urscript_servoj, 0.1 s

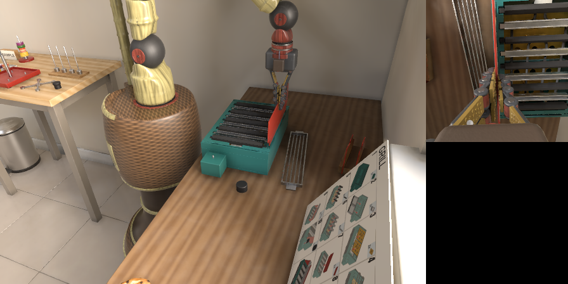R joints 44 2 31 100 0 46 89, 390 -346 969, 1 0 -100, -73 69 -1, 2. Torso joints 181. Base. Camera -136 -1169 1458, 27 79 -55, 93 -36 -6
servoj([0.7722, 0.0299, 0.5457, 1.7491, 0.0086, 0.8032, 1.5505])
rq_move(251)
set_torso([0.181])
set_base([0.000, 0.000, 0.0000])

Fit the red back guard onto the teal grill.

servoj([0.7727, 0.0405, 0.5591, 1.7513, 0.0098, 0.7763, 1.5483])
rq_move(255)
